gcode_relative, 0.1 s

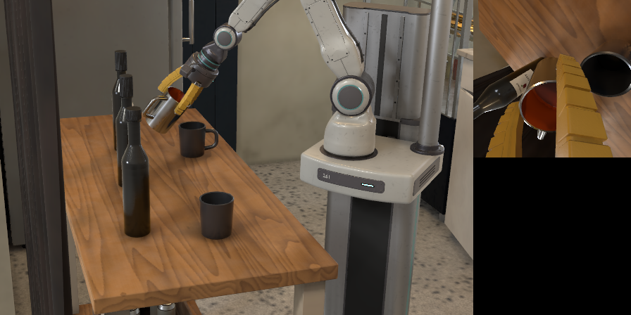R 192 -466 149, 17 -59 -79, -21 76 -61, 76. Camera 1919 725 762, -81 -47 -35, -50 86 1

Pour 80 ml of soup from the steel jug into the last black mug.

G91 G1 X0.0 Y0.0 Z-0.7 A-0.6 B-0.2 C0.0 S66.1
